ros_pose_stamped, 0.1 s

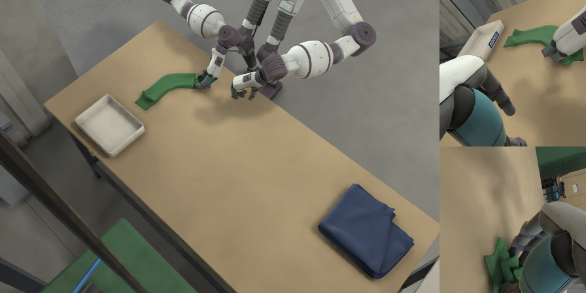R 665 144 21, 42 -46 -78, 80 60 7, 41, tips 21 29 153, 29 90 154, 6 91 154. L 680 416 155, 1 1 -100, -64 77 0, 23, tips 21 -28 153, 22 -87 155, 9 -54 93. Base. Camera 1520 1111 1677, -34 -35 -88, -68 73 -2
right_pose: {position: {x: 0.6652, y: 0.1440, z: 0.0214}, orientation: {x: 0.430, y: 0.841, z: -0.118, w: 0.307}}
right_gripper: {position: 0.0409}
right_thumb: {thumb_x: 0.0214, thumb_y: 0.0294, thumb_z: 0.1526}
right_index: {index_x: 0.0291, index_y: 0.0901, index_z: 0.1543}
right_middle: {middle_x: 0.0057, middle_y: 0.0911, middle_z: 0.1540}
left_pose: {position: {x: 0.6797, y: 0.4163, z: 0.1555}, orientation: {x: -0.338, y: 0.941, z: 0.001, w: 0.004}}
left_gripper: {position: 0.0226}
left_thumb: {thumb_x: 0.0209, thumb_y: -0.0278, thumb_z: 0.1534}
left_index: {index_x: 0.0221, index_y: -0.0874, index_z: 0.1553}
left_middle: {middle_x: 0.0088, middle_y: -0.0542, middle_z: 0.0933}
base: {forward: 0.0000, left: 0.0000, turn_left: 0.000}

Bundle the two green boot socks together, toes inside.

right_pose: {position: {x: 0.6650, y: 0.1433, z: 0.0192}, orientation: {x: 0.428, y: 0.842, z: -0.122, w: 0.305}}
right_gripper: {position: 0.0242}
right_thumb: {thumb_x: 0.0225, thumb_y: 0.0411, thumb_z: 0.1506}
right_index: {index_x: 0.0296, index_y: 0.0816, index_z: 0.1533}
right_middle: {middle_x: 0.0057, middle_y: 0.0870, middle_z: 0.1535}
left_pose: {position: {x: 0.6800, y: 0.4164, z: 0.1553}, orientation: {x: -0.338, y: 0.941, z: 0.001, w: 0.004}}
left_thumb: {thumb_x: 0.0211, thumb_y: -0.0283, thumb_z: 0.1534}
left_index: {index_x: 0.0217, index_y: -0.0876, index_z: 0.1552}
left_middle: {middle_x: 0.0088, middle_y: -0.0542, middle_z: 0.0934}
